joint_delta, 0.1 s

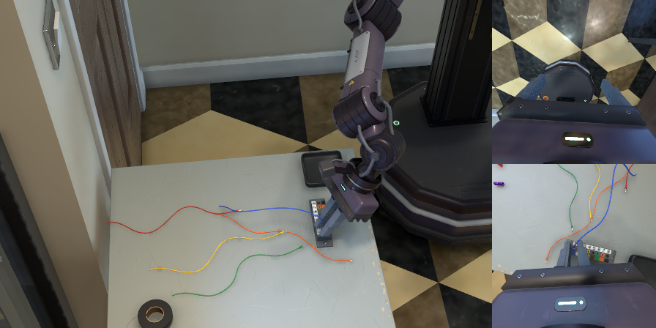R joints 63 39 -31 39 -63 -69 124, 651 -550 799, 16 -48 -86, -95 -31 0, 12. L joints 6 -6 -40 106 -1 -115 42, 373 -40 729, 0 0 -100, 0 -100 0, 110. Torso joints 597. Camera 1498 -744 2027, -64 4 -77, 9 100 -3

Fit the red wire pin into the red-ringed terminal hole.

R501500501499499499499500
